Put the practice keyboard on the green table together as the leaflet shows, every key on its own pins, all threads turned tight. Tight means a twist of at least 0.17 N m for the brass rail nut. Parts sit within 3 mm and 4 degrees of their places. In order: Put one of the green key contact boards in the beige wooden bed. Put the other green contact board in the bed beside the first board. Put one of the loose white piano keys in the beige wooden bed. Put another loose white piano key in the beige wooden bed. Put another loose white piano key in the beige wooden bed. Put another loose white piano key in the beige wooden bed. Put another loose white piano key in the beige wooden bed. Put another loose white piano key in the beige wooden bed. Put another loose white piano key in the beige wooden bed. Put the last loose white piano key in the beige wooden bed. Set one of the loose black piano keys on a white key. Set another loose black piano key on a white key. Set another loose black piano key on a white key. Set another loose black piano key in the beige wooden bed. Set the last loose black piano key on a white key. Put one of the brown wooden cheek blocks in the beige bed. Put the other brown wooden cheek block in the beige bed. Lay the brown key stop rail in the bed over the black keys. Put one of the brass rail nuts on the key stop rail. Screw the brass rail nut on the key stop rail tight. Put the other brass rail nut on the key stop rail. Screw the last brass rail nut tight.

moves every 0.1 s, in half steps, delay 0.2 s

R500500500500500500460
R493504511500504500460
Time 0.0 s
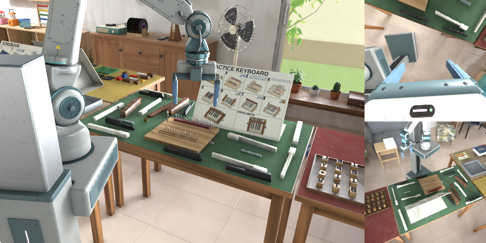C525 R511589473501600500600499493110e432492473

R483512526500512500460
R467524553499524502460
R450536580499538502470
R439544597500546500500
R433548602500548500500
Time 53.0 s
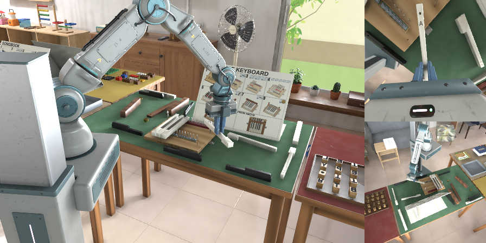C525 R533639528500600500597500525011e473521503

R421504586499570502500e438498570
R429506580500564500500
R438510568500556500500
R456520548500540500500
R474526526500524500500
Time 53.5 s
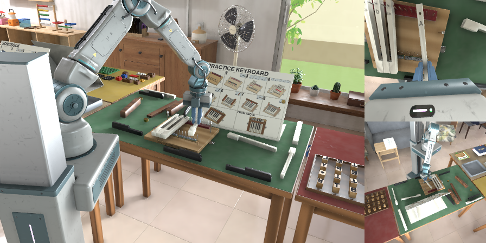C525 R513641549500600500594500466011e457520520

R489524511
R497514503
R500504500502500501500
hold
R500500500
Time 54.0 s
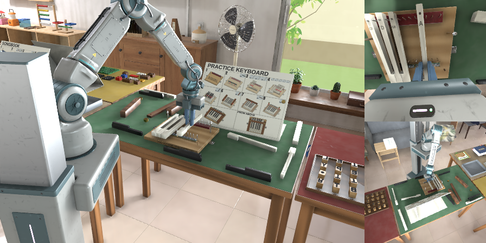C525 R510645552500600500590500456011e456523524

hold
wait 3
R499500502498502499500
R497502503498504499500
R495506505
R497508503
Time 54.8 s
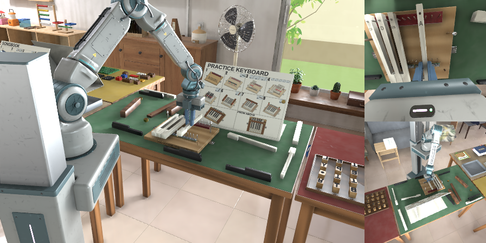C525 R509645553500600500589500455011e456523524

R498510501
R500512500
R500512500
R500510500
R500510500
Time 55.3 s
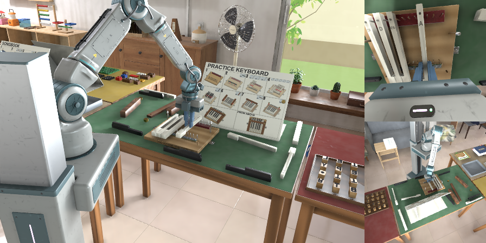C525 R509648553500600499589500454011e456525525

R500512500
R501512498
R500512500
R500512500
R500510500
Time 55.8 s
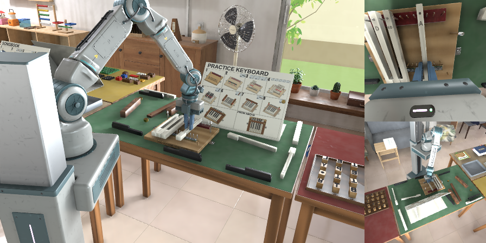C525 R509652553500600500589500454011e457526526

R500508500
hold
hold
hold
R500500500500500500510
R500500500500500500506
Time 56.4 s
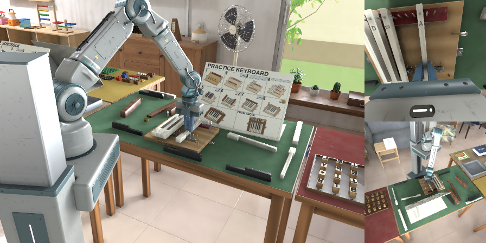C525 R509653553500600500589500454011e458527527

hold
hold
R500490500
R500470500
R500442500
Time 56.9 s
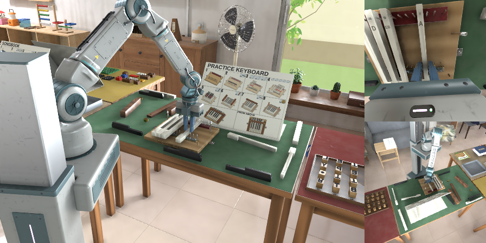C525 R509653553500600500589500454017e458527526

R500414500
R500396500
R500388500
R500390500
R500390500
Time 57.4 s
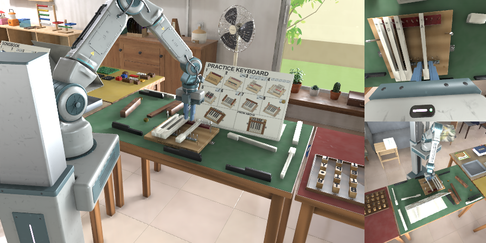C525 R509630553500600500589500454017e450515519

R498390499
R500390500
R500392500
R500392500
R499404502
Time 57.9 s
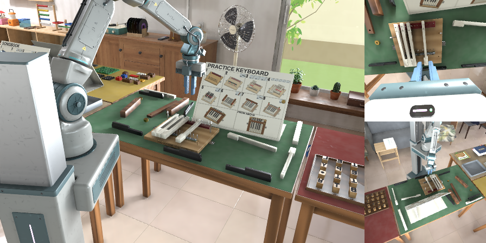C525 R509604553500600500589500454017e442505509

R500428500
R502458501
R500482500
R500496500
hold
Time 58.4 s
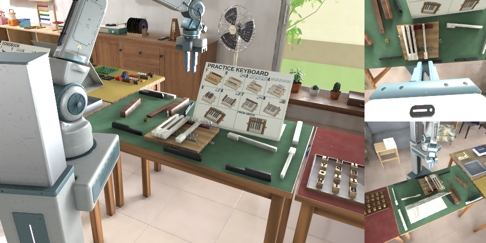C525 R509585553500600500589500454017e439502505

hold
B500500497
B499500490
B498500478
B496500465
R503500497 B495500453
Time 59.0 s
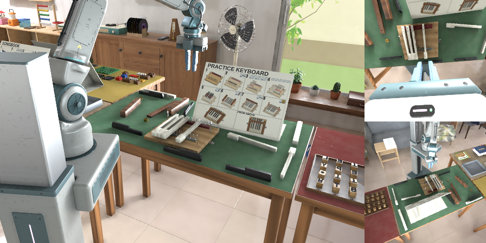C525 R510585551500600500588500453017e440502504

R503500497500502500500 B494500443
B493500435
B492500429
B492501424
B491501419
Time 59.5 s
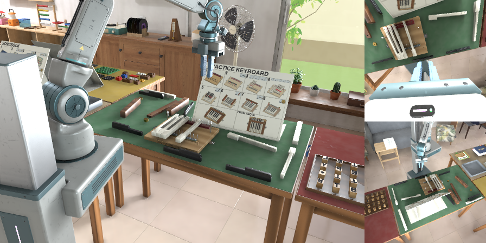C525 R527586528500600499577500437017e450502494

B491501417
B491501417
B491501418
R500500500 B492501422
B492501428
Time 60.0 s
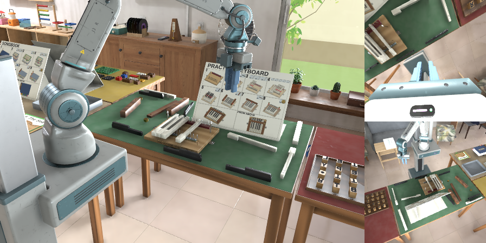C525 R544585487500600500556500417017e460502476

B493501435
B494500443
B495500453
R499500502 B496500464
B497500475
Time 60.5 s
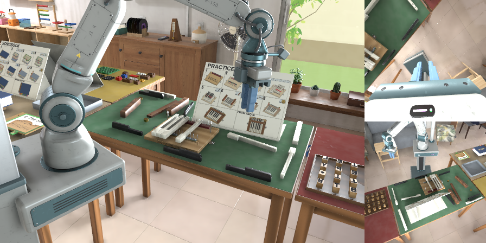C525 R548585448500600500533500406017e464502461

R499500504 B499500487
R501500504 B502500494
B508500491
B516500479
B525499466
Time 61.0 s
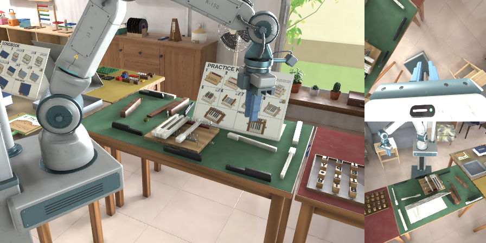C525 R547585441500600500528500404017e465502458

R502502499 B533499455
B540498447
R501500498 B547498439
B552497431
B557496425
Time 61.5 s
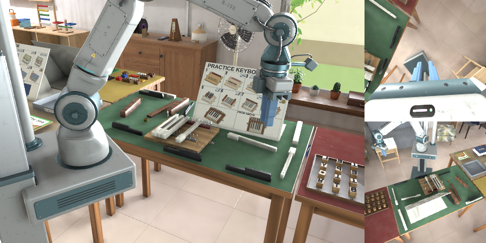C525 R559585430500600500514500401017e482502459

B560495420
B563495418
B564495417
R501500498 B564495417
B563495418
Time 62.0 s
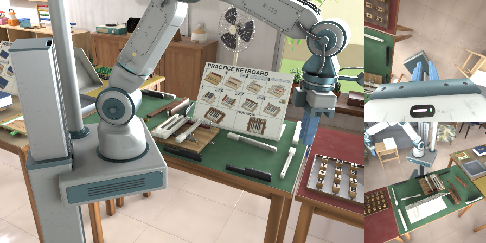C525 R576585405500600500487500401017e511502453

B561495421
B558495425
B553496431
B548497440
B542497448
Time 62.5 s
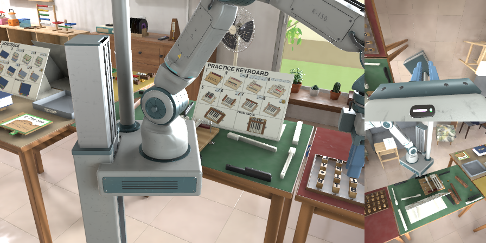C525 R586585374500600500458500409017e536502440

R499500502 B535498456
R499500502 B527498465
B519499478
R499498502 B511499487
R501500502
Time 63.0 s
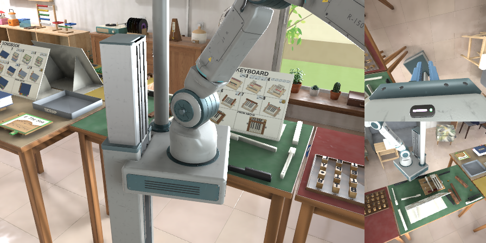C525 R588586355500600500444500417017e549502430

hold
hold
hold
hold
hold
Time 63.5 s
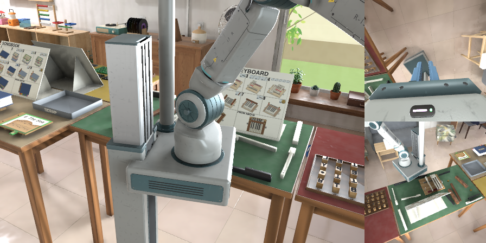C525 R588586354500600500443500418017e550502430

hold
hold
hold
hold
R505506520500504500517 B500500500
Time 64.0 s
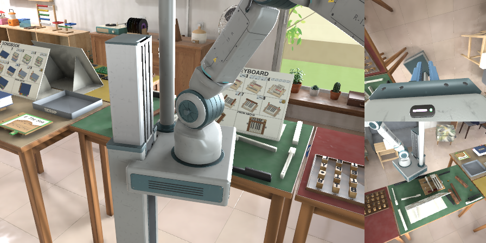C525 R588586354500600500443500418017e549502429

R513512545500508500500
R524520581500514500500
R531526608500518500500
R533532623500522500500
R534532627500522500500
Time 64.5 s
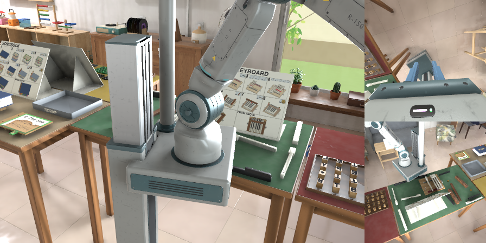C525 R592590369500600500435500424034e547499438

R534532627500522500500
R535532625500522500500
R535534625500522500500
R535534625500522500500
R535532625502522501500
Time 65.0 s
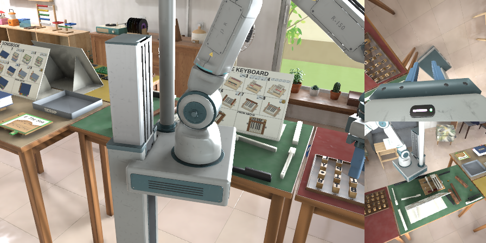C525 R601599406500600499420499440034e542494450

R536532626502522501500
R535532625500522500500
R535534625500522500500
R535532625500524500500
R536532626500524500500
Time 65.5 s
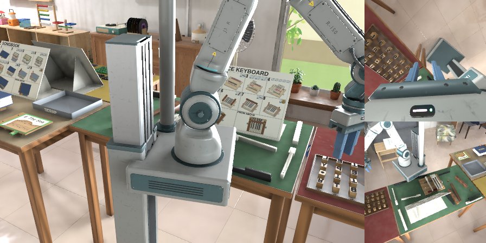C525 R610608438499600499410499457034e544494459

R535532625501522498500
R535532625501522498500
R535534623501522498500
R536534626502522501500
R536532626502522501500
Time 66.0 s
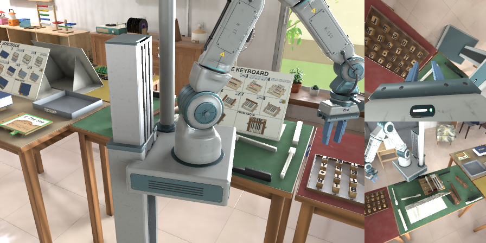C525 R617616468500600499403499474034e552498470

R535532625500522500500
R535534625501522498500
R535534625501522498500
R535532623501522498500
R535532625500522500500
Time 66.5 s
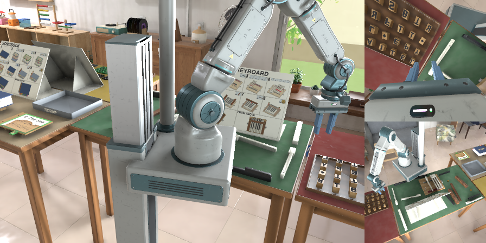C525 R627625504499600499400499496034e562507487

R535534625500522500500
R535534625501522498500
R537532624501522498500
R537532624501522498500
R537534624501522498500
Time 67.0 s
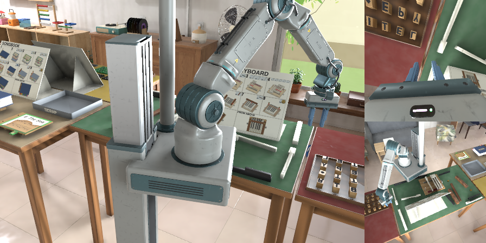C525 R634633534499600499401499514034e569522507

R533534625501522498500
R532532618502520499500
R532532610502520499500
R531534600500520500500
R523534583501518498500
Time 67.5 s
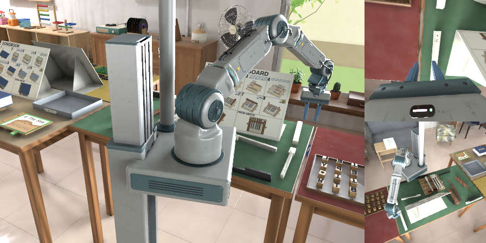C525 R642641566499600500406500533034e575546523

R499532529505510497500
R471528469509504496500
R452520431512500495500
R441512412512500493500
R434504397512500493500
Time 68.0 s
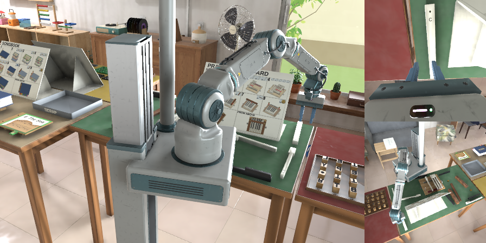C525 R640650569501600504409500541034e574548525

R436498400512500495500
R448500418509500496500
R466502449
R483500477502500501500
R495500495
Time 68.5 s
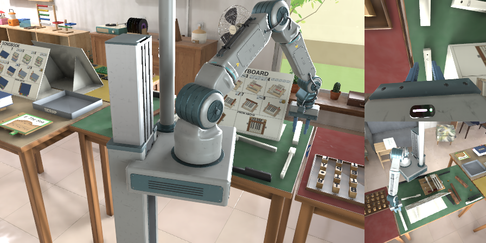C525 R626650547506599513409500541034e570527512

hold
hold
hold
hold
R500508500
R500518500
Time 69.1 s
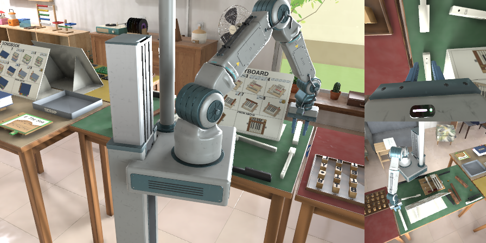C525 R626650547506599514409500541034e570527512

R499528502
R499532502
R499534502
R499530502
R499526502
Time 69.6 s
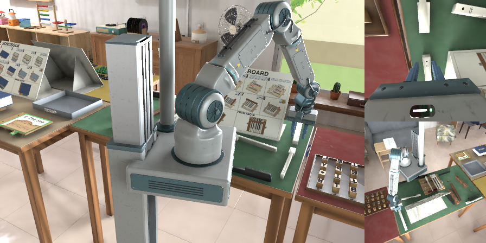C525 R626656547506599514409500541034e573531513

R501518502
hold
R500502500
hold
R500500500
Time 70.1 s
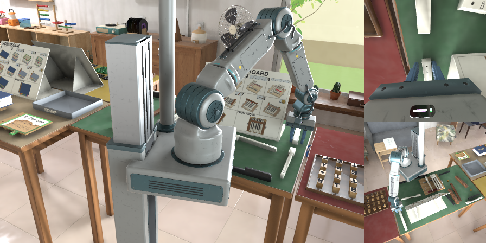C525 R626661548506599514409500541034e574534514

R500500500500500500466
hold
hold
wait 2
R505498497
R510498494
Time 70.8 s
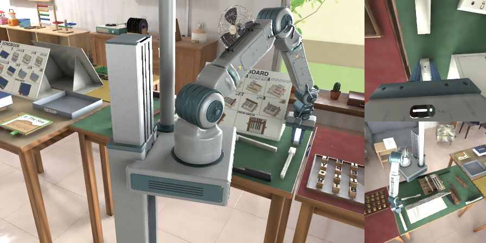C525 R626661548506599513409500541021e574534514

R517498492
R519498493
R517500492
R512502493
R507500496
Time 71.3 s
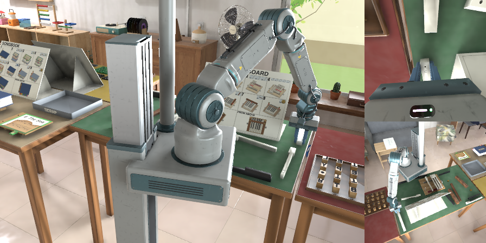C525 R630661546506599513409500541021e576535513

hold
R500500500
hold
R500500500500500500512
hold
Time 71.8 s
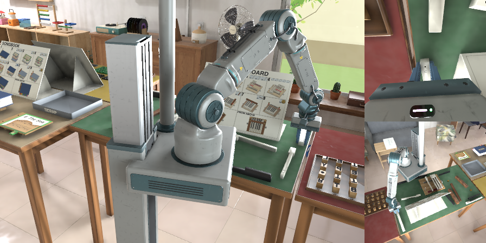C525 R631661546506599513409500541021e577536513

hold
hold
R498496499
R497472495
R501448502
R526450550493500502500
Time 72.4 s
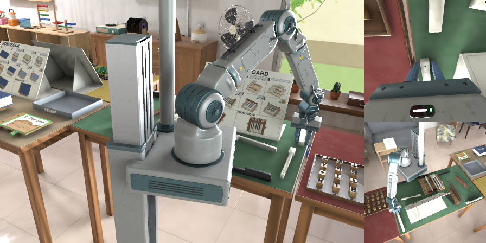C525 R630659545506599513409500541033e576534513

R550470605488500507500
R557488625486498507500
R551490611486500505500
R543488592489500503500
R535492576493500504500
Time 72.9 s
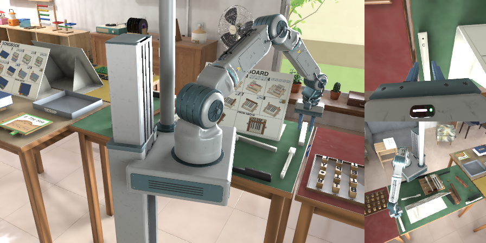C525 R639652565502600506409500541033e574549525

R526496550495500503500
R513496522
hold
R499500502
hold
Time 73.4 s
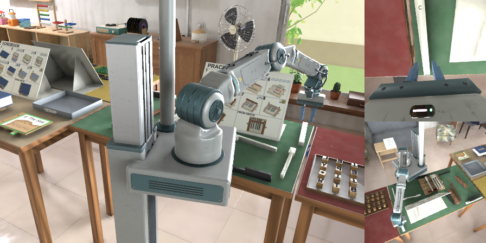C525 R645650579500600500409500541033e578566528

hold
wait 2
R495506482
R487516463
R479526447500498500500
R474534441
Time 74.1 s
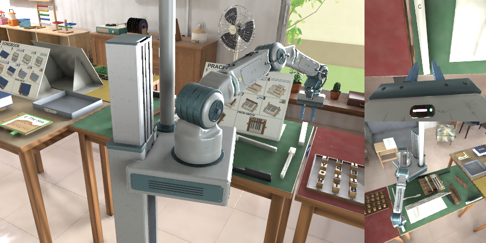C525 R645651577500600500409500541033e577562528

R481538455
R492534477
R498522493
hold
R500500500
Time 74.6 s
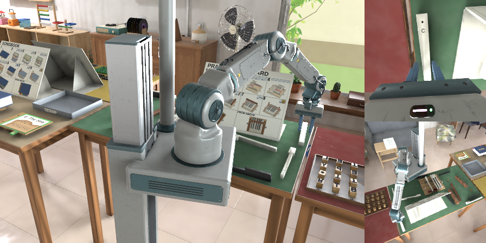C525 R641659567500600500408500540033e576556527

hold
R500500500500500500467
hold
hold
hold
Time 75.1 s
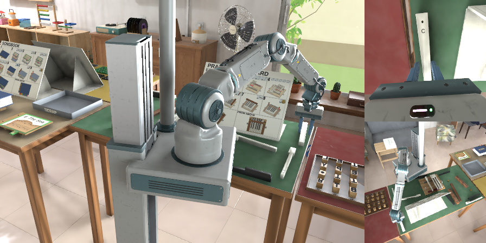C525 R641660567500600500408500540022e576557527

R501496498
R501478498
R499452496
R495416486500494500500
R488392468500484500500
R477394438500472500500
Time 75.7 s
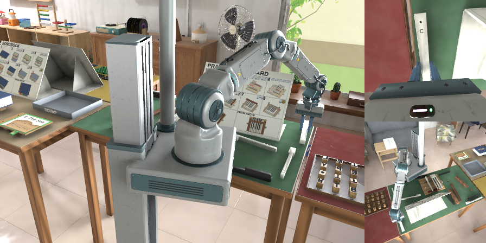C525 R641653566500600500408500540022e574550526

R466416410500460500500
R457448389499450502500
R451474381499444502500
R436490383499434502500
R418496397499422502500
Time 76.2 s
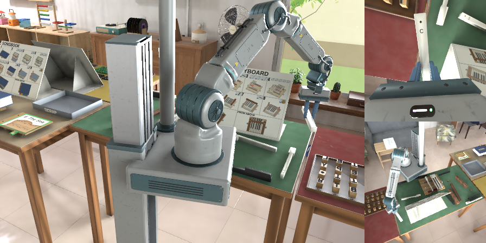C525 R632632543500600500400500503022e567523510

R396498424499412502500
R379500457499406502500
R368500491499404502500
R367500516500408500500
R369500533500412500500
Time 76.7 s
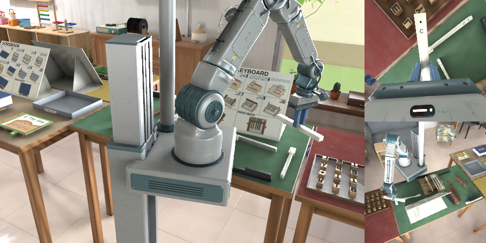C525 R609632526500600500422500438022e557507494

R371500542499414502500
R372500544499416502500
R372500544499418502500
R372498544499418502500
R372500544499416502500
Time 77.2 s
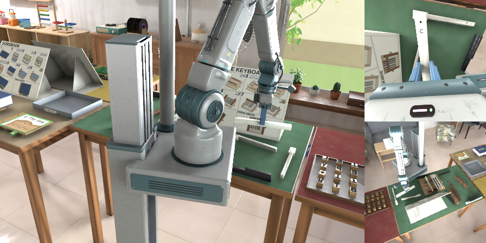C525 R575632534500600500489500401022e544501494

R376500545500418500500
R378504544502420501500
R386508540501424502500
R393518535499430502500
R409530531499442502500
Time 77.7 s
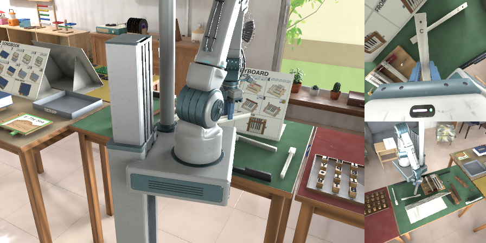C525 R542632545500600500560500420022e535500499

R427542526500452500500
R457548515500470500500
R479548507502486501500
R493534502
R498518499
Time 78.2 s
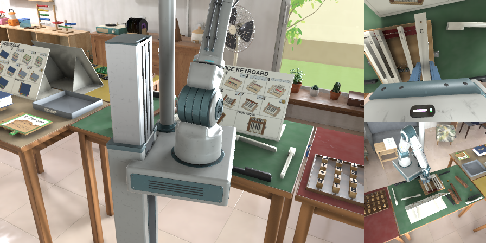C525 R523642551500600499587499451022e531506512

hold
hold
hold
hold
hold
hold
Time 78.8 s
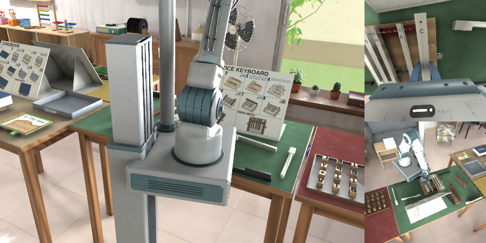C525 R523646551500600500588500452022e531508514

hold
R498500499
R496500499500498500500
R492502500
R490502499498496499500
R492506500
R496508499
R500510500
R501510498
